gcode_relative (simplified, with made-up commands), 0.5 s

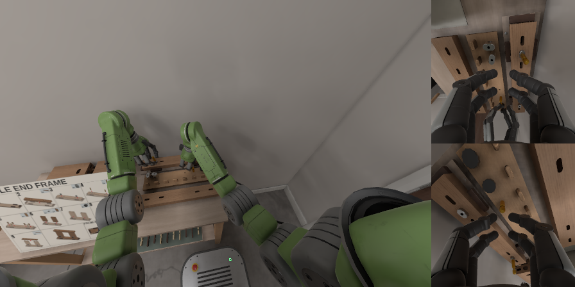R 545 52 948, 10 18 -98, -86 51 0, 18, tips 18 -17 146, 18 17 146, -18 17 147, -18 -17 147. L 567 226 997, -2 -21 -98, 99 -13 0, 19, tips 19 18 146, 18 -18 146, -18 -18 146, -18 18 146. Base. Camera 112 -12 1584, 65 -11 -75, -17 -98 0

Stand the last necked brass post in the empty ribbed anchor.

T1 G91 G1 X0.8 Y-2.4 Z-36.9 A0.0 B0.0 C0.0 S18.4
